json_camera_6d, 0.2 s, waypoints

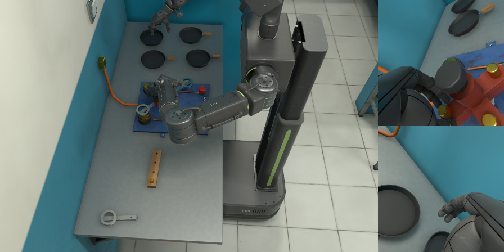R -144 -476 1792, 0 59 80, -98 16 -12, 68, tips 13 -1 105, 20 80 105, 5 80 105, -8 34 55, -18 33 50. L -139 -124 1574, 0 59 81, 63 63 -46, 22, tips 13 -21 104, 20 -54 105, 5 -57 106, -8 -36 48, -19 -35 44. Base. Camera 1279, 0 -59 -81
{"right": {"position": [-0.144, -0.476, 1.792], "rotation": [0.201, 0.788, -0.581, -0.979, 0.160, -0.123], "gripper": 0.068, "thumb": [0.013, -0.001, 0.105], "index": [0.020, 0.080, 0.105], "middle": [0.005, 0.080, 0.105], "ring": [-0.008, 0.034, 0.055], "little": [-0.018, 0.033, 0.050]}, "left": {"position": [-0.139, -0.124, 1.574], "rotation": [0.780, -0.506, 0.367, 0.626, 0.632, -0.458], "gripper": 0.022, "thumb": [0.013, -0.021, 0.104], "index": [0.020, -0.054, 0.105], "middle": [0.005, -0.057, 0.106], "ring": [-0.008, -0.036, 0.048], "little": [-0.019, -0.035, 0.044]}, "base": [0.000, 0.000, 0.000]}

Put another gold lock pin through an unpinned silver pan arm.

{"right": {"position": [-0.144, -0.476, 1.792], "rotation": [0.201, 0.789, -0.581, -0.980, 0.160, -0.123], "gripper": 0.068, "thumb": [0.013, -0.001, 0.104], "index": [0.020, 0.080, 0.105], "middle": [0.005, 0.079, 0.105], "ring": [-0.008, 0.034, 0.055], "little": [-0.017, 0.033, 0.051]}, "left": {"position": [-0.139, -0.124, 1.574], "rotation": [0.780, -0.506, 0.367, 0.625, 0.632, -0.458], "gripper": 0.037, "thumb": [0.013, -0.016, 0.104], "index": [0.020, -0.062, 0.105], "middle": [0.005, -0.066, 0.105], "ring": [-0.008, -0.034, 0.052], "little": [-0.018, -0.034, 0.046]}, "base": [0.000, 0.000, 0.000]}
